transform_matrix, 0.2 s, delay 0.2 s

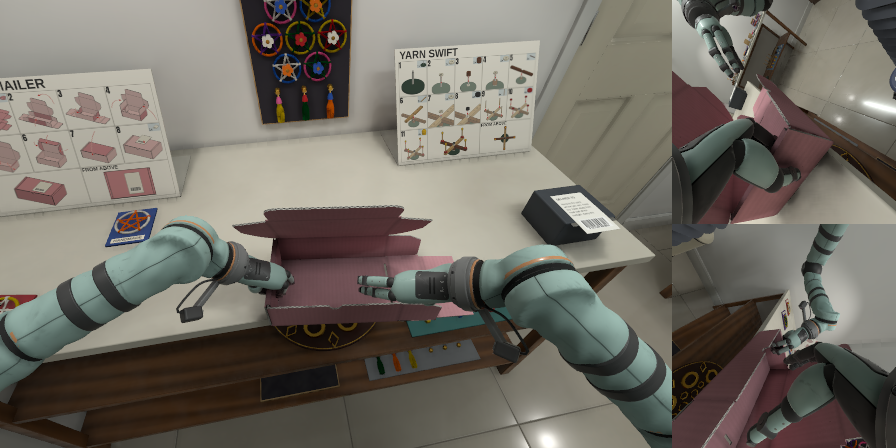R 444 -92 899, 56 15 -81, -4 99 16, 81, tips 13 -11 103, 18 88 104, 3 90 105. L 490 110 816, 27 2 -96, -7 100 0, 4, tips 12 -26 104, 18 -42 105, 2 -43 104. Base. Head 0 35. Camera 177 0 1318, 70 0 -72, 0 -100 0
right matrix: -0.826 -0.039 0.563 0.444 0.058 0.986 0.154 -0.092 -0.561 0.160 -0.812 0.899; gripper: 0.081; thumb: 0.013 -0.011 0.103; index: 0.018 0.088 0.104; middle: 0.003 0.090 0.105
left matrix: -0.961 -0.066 0.268 0.490 -0.064 0.998 0.017 0.110 -0.268 -0.001 -0.963 0.816; gripper: 0.004; thumb: 0.012 -0.026 0.104; index: 0.018 -0.042 0.105; middle: 0.002 -0.043 0.104
base: 0.000 0.000 0.000
head: -0.002 0.616

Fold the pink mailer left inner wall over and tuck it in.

right matrix: -0.637 -0.075 0.767 0.464 0.079 0.984 0.162 -0.016 -0.767 0.164 -0.620 0.913; index: 0.018 0.090 0.104
left matrix: -0.945 -0.194 0.263 0.461 -0.188 0.981 0.050 0.136 -0.268 -0.002 -0.963 0.816; gripper: 0.000; thumb: 0.015 -0.048 0.095; index: 0.016 -0.026 0.097; middle: 0.004 -0.037 0.101
